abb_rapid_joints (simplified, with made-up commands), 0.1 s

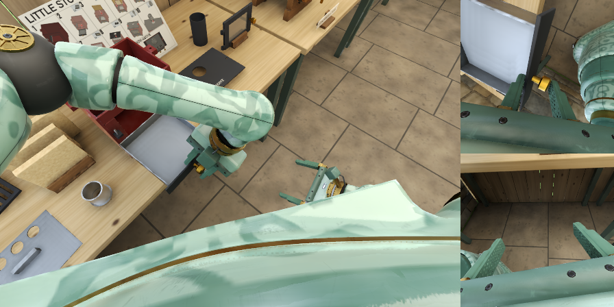R joints -31 31 -4 98 115 -32 81, 283 -261 9, 65 57 -51, 71 -69 13, 110. L joints 88 -10 -114 93 130 -123 100, 318 9 186, 6 53 -85, -72 -56 -40, 39. Torso joints 399. Base. Head -14 64. Camera 107 -16 655, 43 -11 -90, -25 -97 0
T_ROB_R: MoveAbsJ [-31.3,31.1,-3.9,98.0,115.4,-32.2,81.5], v10, fine, tool0;
T_ROB_R: g_MoveTo 110.0;
T_ROB_L: MoveAbsJ [88.3,-9.8,-114.0,92.8,130.1,-123.4,100.4], v10, fine, tool0;
T_ROB_L: g_MoveTo 38.8;
Set_torso [399.2];
Set_base [0.0,0.0,0.0];
Set_head [-14.4,63.6];

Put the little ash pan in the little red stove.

T_ROB_R: MoveAbsJ [-31.3,31.0,-3.9,97.8,115.6,-32.5,81.3], v10, fine, tool0;
T_ROB_L: MoveAbsJ [79.7,-11.9,-115.5,81.7,120.3,-122.7,93.4], v500, fine, tool0;
T_ROB_L: g_MoveTo 34.2;
Set_base [0.1,0.0,0.0];
